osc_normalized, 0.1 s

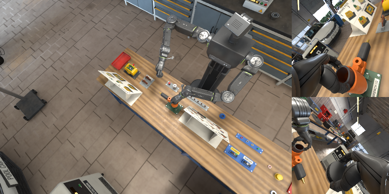R 497 -341 362, 34 0 -94, 87 38 32, 53, tips 13 8 104, 20 73 105, 6 73 105, -9 36 47, -18 35 43. L 562 -118 180, 1 1 -100, -87 50 0, 45, tips 12 -10 105, 20 -68 105, 5 -68 106, -9 -36 47, -18 -35 42. Base. Camera 996 97 1548, -20 -31 -93, -64 76 -12

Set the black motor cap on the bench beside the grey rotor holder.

[0.000, 0.000, 0.000, 0.000, 0.000, 0.000, 0.07, 0.000, 0.000, 0.000, 0.000, 0.000, 0.000, 0.000, 0.000, 0.000, 0.000, 0.000, 0.000, 0.000, 0.000, 0.000, -0.003, -0.005, -0.007, 0.000, 0.000, 0.000, 0.25, 0.000, 0.000, 0.000, 0.000, 0.000, 0.000, 0.000, 0.000, 0.000, 0.000, 0.000, 0.000, 0.000, 0.000, 0.000, 0.000, 0.000, 0.000]
